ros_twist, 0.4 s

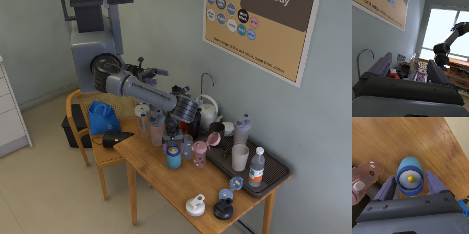R 314 -180 106, 0 1 -100, -99 13 0, 79. L 312 147 353, 70 -70 17, -71 -71 0, 94. Base. Camera 87 -1533 1410, 14 77 -62, 98 -19 -2

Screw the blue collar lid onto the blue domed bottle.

right_twist: {linear: {x: 0.001, y: 0.000, z: 0.102}, angular: {x: 0.00, y: 0.00, z: 0.00}}
right_gripper: {position: 0.086}
left_twist: {linear: {x: 0.000, y: 0.000, z: 0.000}, angular: {x: 0.00, y: 0.00, z: 0.00}}
left_gripper: {position: 0.094}
cmd_vel: {linear: {x: 0.000, y: 0.000}, angular: {z: 0.000}}
